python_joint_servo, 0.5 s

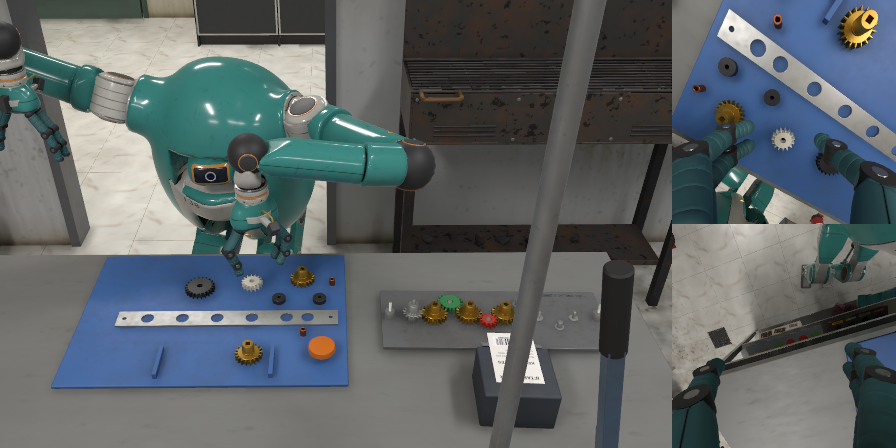R joints 138 111 -73 131 128 -108 -33, 301 -319 211, 0 0 -100, 0 100 0, 126, tips 0 -75 146, 12 74 147, -12 74 147. L joints 101 80 -53 124 -76 100 26, 414 222 94, 0 1 -100, 72 -69 -1, 64, tips 0 42 145, 12 -40 146, -12 -40 146. Torso joints 390. Base. Camera 1402 625 902, -80 -20 -56, -24 97 0
right.servo_j([2.405, 1.936, -1.266, 2.294, 2.234, -1.877, -0.583])
right.gripper.move(0.126)
right.move_thumb(0.000, -0.075, 0.146)
right.move_index(0.012, 0.074, 0.147)
right.move_middle(-0.012, 0.074, 0.147)
left.servo_j([1.758, 1.390, -0.927, 2.161, -1.325, 1.746, 0.457])
left.gripper.move(0.064)
left.move_thumb(0.000, 0.042, 0.145)
left.move_index(0.012, -0.040, 0.146)
left.move_middle(-0.012, -0.040, 0.146)
torso.move(0.390)
base.move(0.000, 0.000, 0.000)

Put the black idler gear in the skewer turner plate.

right.servo_j([2.411, 1.934, -1.261, 2.292, 2.240, -1.882, -0.578])
left.servo_j([1.887, 0.999, -1.027, 2.034, -1.410, 1.758, 0.532])
left.move_thumb(0.000, 0.041, 0.145)
torso.move(0.389)
